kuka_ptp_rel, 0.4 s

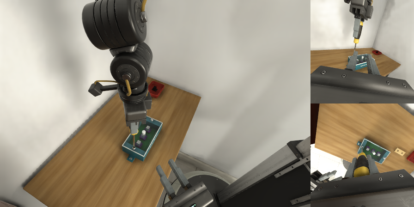R joints 73 27 -111 101 -65 -20 -23, 436 -194 933, 0 0 -100, 9 -100 0, 29. L joints 5 14 -55 72 -17 29 5, 355 -72 896, 34 -94 0, -94 -34 0, 28. Torso joints 945. Camera 450 82 1326, -17 -66 -73, -98 15 10

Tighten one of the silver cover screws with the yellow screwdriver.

R: PTP_REL {A1 -3.18, A2 1.31, A3 5.37, A4 -0.03, A5 -3.85, A6 -2.11, A7 49.98}
R: GRIP(0.1)
L: PTP_REL {A1 -0.02, A2 0.01, A3 0.01, A4 0.07, A5 0.00, A6 -0.05, A7 0.00}
